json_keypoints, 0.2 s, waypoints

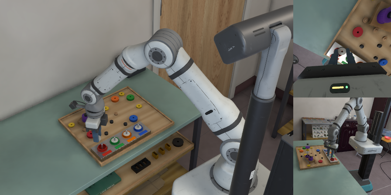R 534 280 78, 1 0 -100, 70 -71 0, 25. Base. Camera -476 750 1161, 64 -45 -63, -57 -82 0
{"arm": {"points": [533.3, 279.9, 198.3, 517.9, 296.4, 78.3, 550.0, 264.2, 78.4]}, "base": [0.0, 0.0, 0.000]}

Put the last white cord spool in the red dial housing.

{"arm": {"points": [508.9, 276.4, 199.1, 496.3, 292.6, 79.1, 522.8, 260.8, 79.1]}}
